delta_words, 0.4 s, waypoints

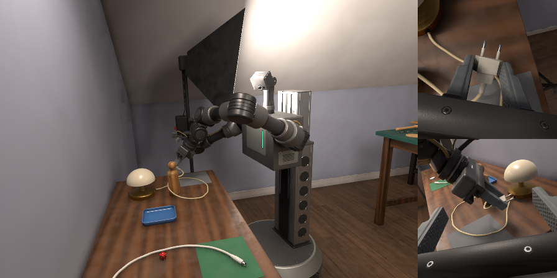R -128 324 1289, -27 7 -96, -96 0 27, 110. L -185 407 1148, -60 80 6, 23 10 97, 34. Camera 488, -1 24 97, 100 5 0

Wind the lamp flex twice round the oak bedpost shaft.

R right 1 tipaway 0 L right 100 up 9 near 24 tipaway 0 close 34
